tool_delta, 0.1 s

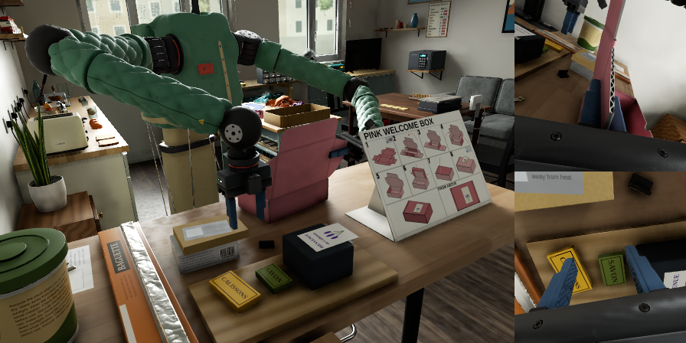R -43 386 723, 0 100 1, 85 0 53, 59. L 208 357 1060, -80 0 -59, -58 -24 78, 2. Base. Camera 526, -2 36 93, 100 5 0

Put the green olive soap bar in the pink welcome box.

R452506520501499502502 L500500500500500500498 B500500500
